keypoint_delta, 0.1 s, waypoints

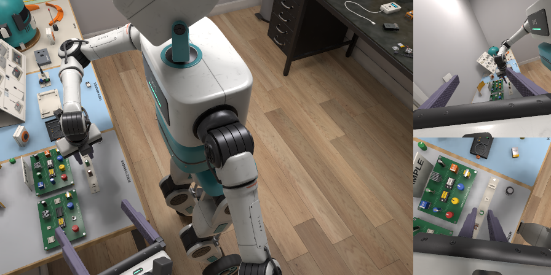R -402 982 686, -17 96 22, 79 0 61, 29. L -209 643 297, -65 7 76, 74 32 60, 128. Base. Camera 1814, 2 78 62, 100 -2 0

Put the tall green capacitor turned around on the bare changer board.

R500518500501499499500499500 L500500500500500500500500500 B500500500
